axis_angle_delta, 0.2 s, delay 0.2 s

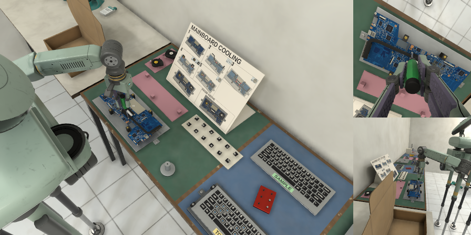R 504 160 148, 0 0 -100, -47 88 0, 20. Base. Camera 227 -493 974, 38 45 -81, 76 -65 0

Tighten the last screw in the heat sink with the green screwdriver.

position: 0.1 -0.1 0.0; rotation: 0.00 0.00 1.00 54.7; gripper: 0.0
